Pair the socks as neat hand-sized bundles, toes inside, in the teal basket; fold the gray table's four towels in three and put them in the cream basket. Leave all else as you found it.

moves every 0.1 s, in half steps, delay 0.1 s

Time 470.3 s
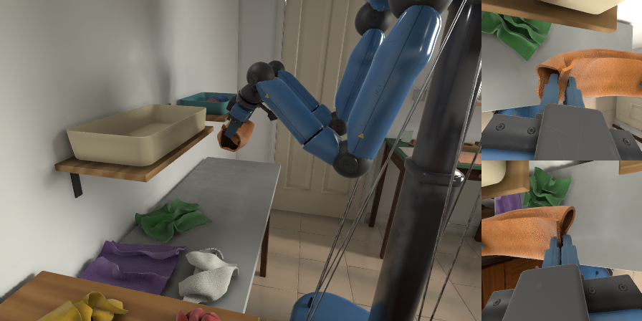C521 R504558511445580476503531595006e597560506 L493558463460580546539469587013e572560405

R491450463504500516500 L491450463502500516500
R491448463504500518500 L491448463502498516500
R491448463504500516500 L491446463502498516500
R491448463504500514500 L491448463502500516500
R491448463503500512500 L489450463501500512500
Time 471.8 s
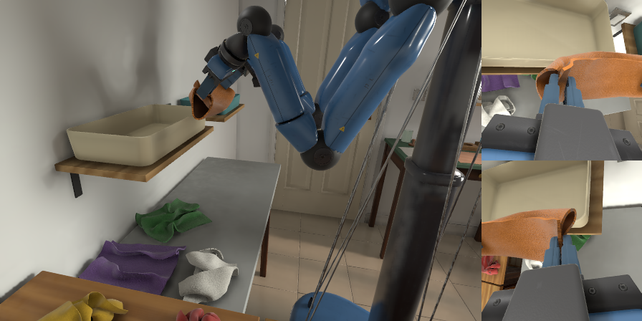C521 R482526484432571480499526597006e568550499 L471526436447570547543475586013e546551402

R438498485499500492500 L438500485497500490500
R438500485499500490500 L436500486497498490500
R440500487497500490500 L438498485499498490500
R440500487497498490500 L442500487499500490500
R442502489497498490500 L442502489497500490500
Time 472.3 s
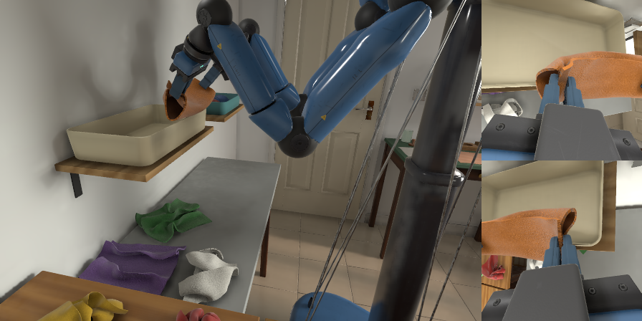C521 R465526480439577478501528596006e554541497 L454526432455576546541472587013e532543401

R442506491497500490500 L440506489497500490500
R440510491497502488500 L440510489497500490500
R439512491497500488500 L440512489497498488500
R441514493497500488500 L442516491497498488500
R445518495499500488500 L445518495497500488500
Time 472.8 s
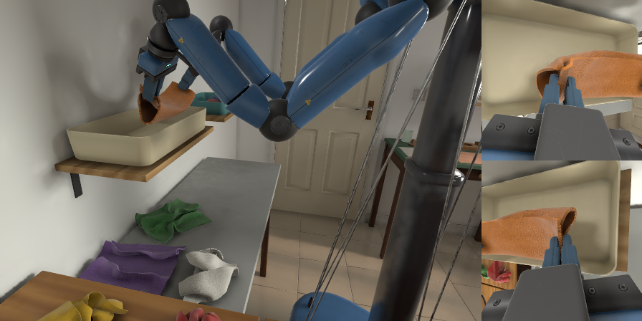C521 R448530477449582476505530595006e542529496 L437530429464582543537470588013e520532400

R449520498499500488500 L449520498497500488500
R456526501497500488500 L454524500497500488500
R458536505496500486500 L458536503496500486500
R460546505496500486500 L462546505496500486500
R466550506497500488500 L466552504497500488500
